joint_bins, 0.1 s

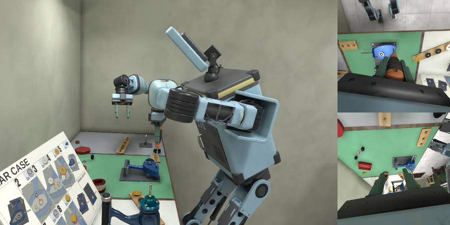R joints 106 69 -69 105 -63 81 127, 470 -288 230, 2 56 -83, -100 2 -1, 48. L joints 125 22 -89 120 -79 90 -108, 356 40 202, -1 1 -100, 45 89 0, 32. Torso joints 421. Base. Camera 660 1098 540, -30 -93 -19, -95 30 7

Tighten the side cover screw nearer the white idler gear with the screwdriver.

128 128 128 128 128 128 128 112 130 128 126 128 129 126 169 0 128 128 128 128
